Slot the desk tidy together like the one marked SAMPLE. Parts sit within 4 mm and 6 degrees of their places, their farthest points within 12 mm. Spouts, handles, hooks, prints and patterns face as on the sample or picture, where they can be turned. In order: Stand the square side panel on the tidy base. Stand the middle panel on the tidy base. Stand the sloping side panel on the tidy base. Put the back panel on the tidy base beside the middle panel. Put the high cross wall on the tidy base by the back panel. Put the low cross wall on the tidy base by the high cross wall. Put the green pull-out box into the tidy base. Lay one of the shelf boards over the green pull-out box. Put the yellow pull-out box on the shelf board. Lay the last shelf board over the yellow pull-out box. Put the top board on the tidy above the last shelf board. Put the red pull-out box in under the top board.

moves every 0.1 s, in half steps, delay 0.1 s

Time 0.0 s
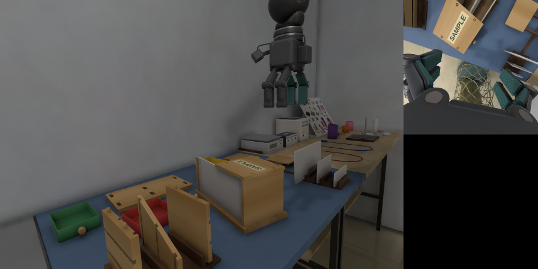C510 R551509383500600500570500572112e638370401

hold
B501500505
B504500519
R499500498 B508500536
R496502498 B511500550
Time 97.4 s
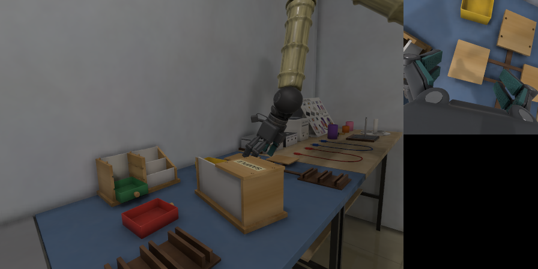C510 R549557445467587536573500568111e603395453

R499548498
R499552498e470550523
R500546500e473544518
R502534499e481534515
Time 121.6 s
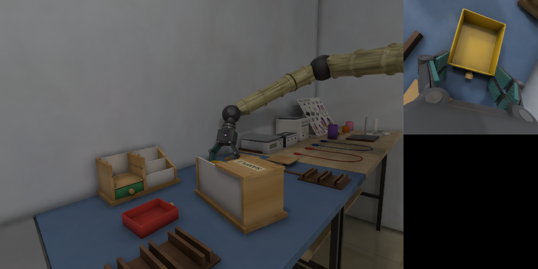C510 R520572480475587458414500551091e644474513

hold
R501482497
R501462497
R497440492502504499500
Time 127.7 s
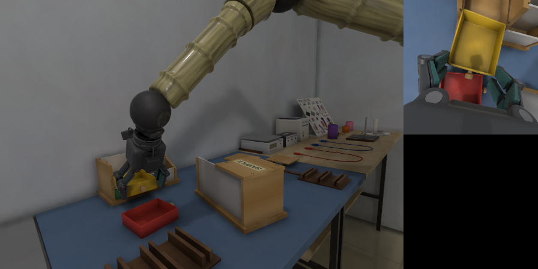C510 R456557391472587540581499559091e557433408

hold
hold
hold
R498498511500494500500
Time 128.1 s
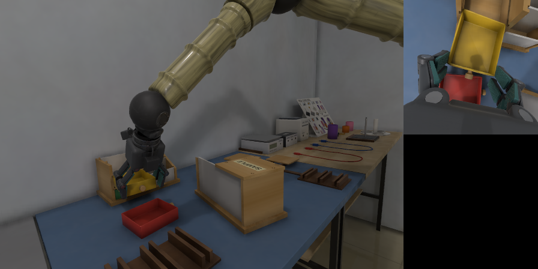C510 R455557392472587540581499559091e557433409

R492498524500488500500
R486500533500488500500
R480502538500490500500e502514535
R472502541
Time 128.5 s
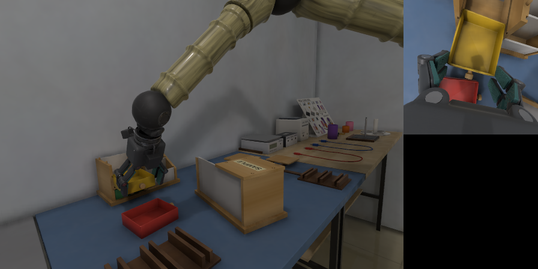C510 R453557396469587538577499564091e558433412

R466502542499498503500
R468502536501498502500
R476502526
R487500513
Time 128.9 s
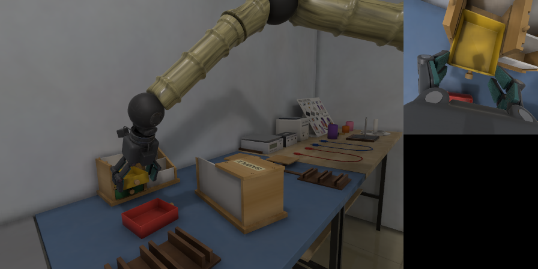C510 R446558406468587537575499567091e557439418

R496498505500500500520
hold
hold
hold
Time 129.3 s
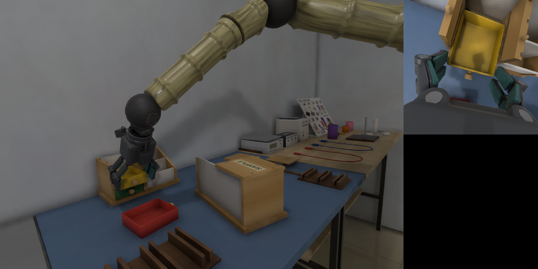C510 R445558407468587537575499567111e557439418

hold
hold
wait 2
R513494487
R525486473e509474496
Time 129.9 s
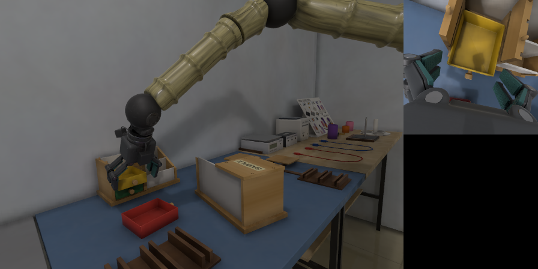C510 R445558407468587537575499567111e557439418

R524470472e512468497
R518458481498500501500e514464500
R511438491e521456506
R506420498e524452511
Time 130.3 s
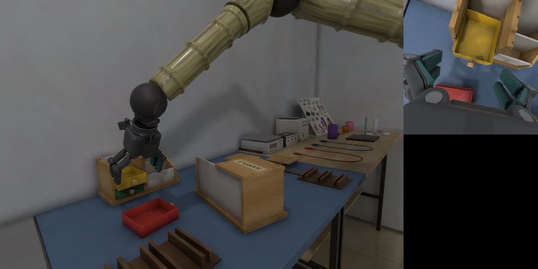C510 R450549402467587536574500567111e561430418

R508414504e527452516
R516424509e528454517
R527442516e532454519
R539456522e536454524
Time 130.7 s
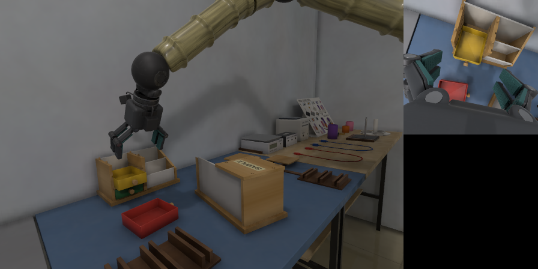C510 R454532404467587536575500567111e567418421

R553476529e537456530
R566490538e539456534
R578504544e544458538
R585512549e546460539
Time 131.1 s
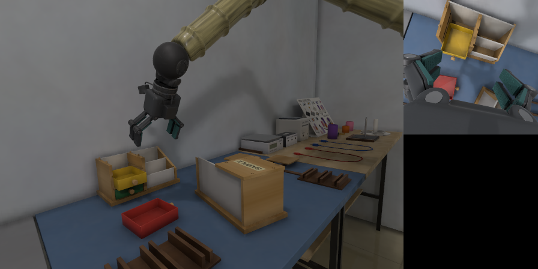C510 R465529410467587536574500567111e574411427

R589516551e547462538
R590518553e546466537
R591518550e546470537
R589516551e548470535
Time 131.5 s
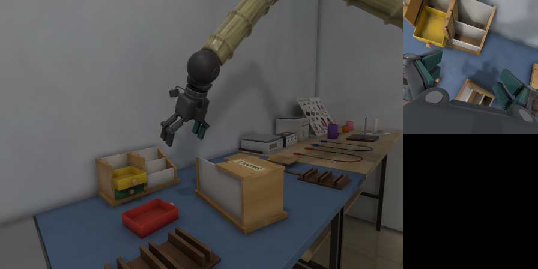C510 R485533421467587536574500567111e584402435

R590516553e548474535
R589518551e546478537
R591518550e546480537
R591518550e547482538
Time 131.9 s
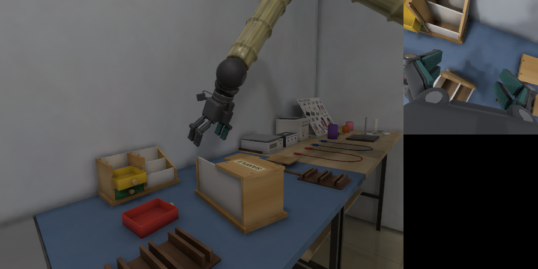C510 R508537434467587536574500567111e598395445

R589516551e548486540
R589516551e551490543
R589516551e553494547
R589518551e556498552
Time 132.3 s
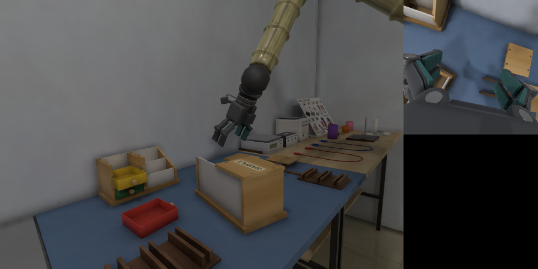C510 R525540444467587536574500567111e606393452

R589516551
R591518550
R589516551
R589518551
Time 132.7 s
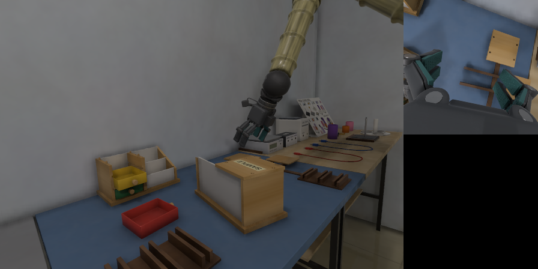C510 R548545457467587536574500567111e624394468

R589516551
R591516550500500500500
R589516551
R589518551502500499500e587516543
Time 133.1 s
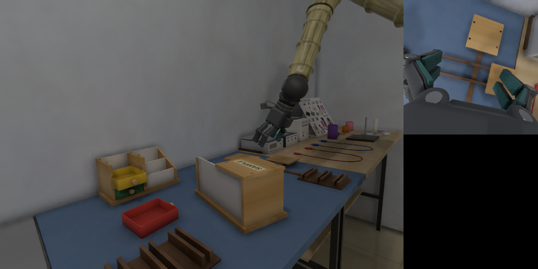C510 R566548467467587535574501567111e639396478

R589518551e587514536
R587516548e589514532
R575514541e577512525
R559516535e560512518
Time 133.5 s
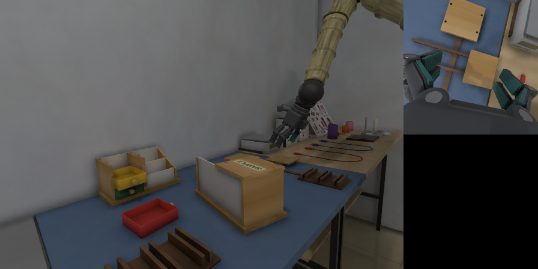C510 R585552477467587535574501568111e660401488

R536522522e531520518
R518526509e511524519
R508518504e499516513
hold
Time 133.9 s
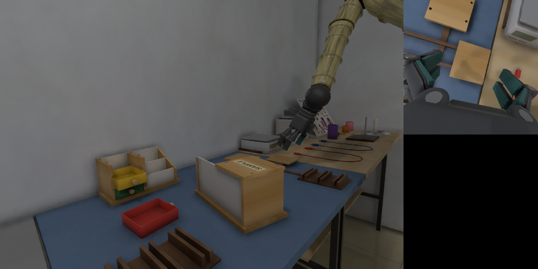C510 R592557482467587536574500567111e669406493

hold
hold
hold
hold
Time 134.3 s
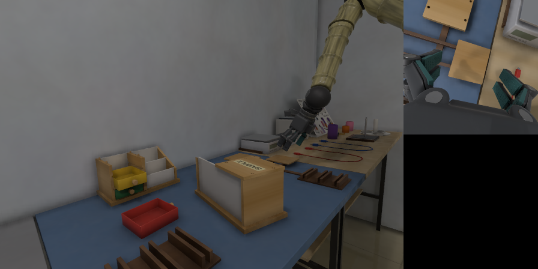C510 R592557482467587536574500567111e669406493

hold
hold
R499514498
R500532500
R501550502
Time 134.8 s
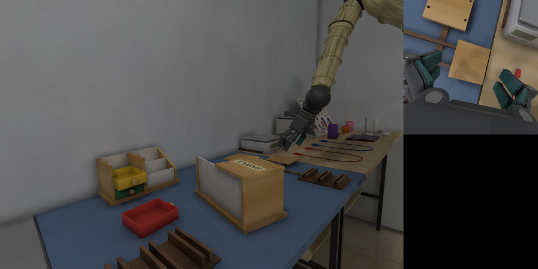C510 R592559482467587536574500567111e668410496

R500554500e489564538
R501546497e489554531
R499532498e494538521
R502516499e499522510
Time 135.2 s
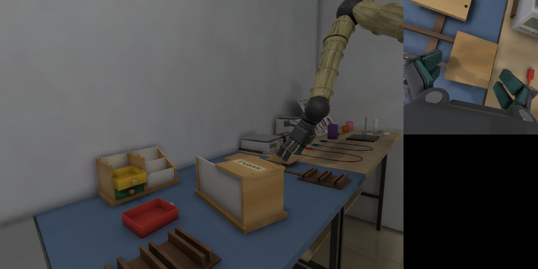C510 R592570482468587536574500567111e666421502

R502504499e502506503
hold
R499498498500500500478
hold
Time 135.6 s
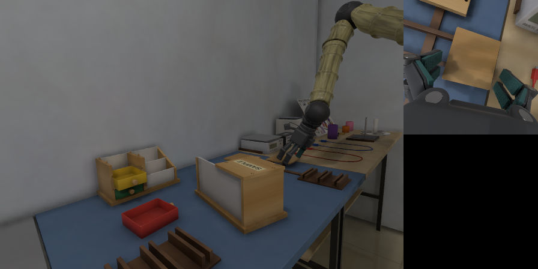C510 R593571482467587536574500567111e666422503

hold
hold
hold
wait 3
R499480498
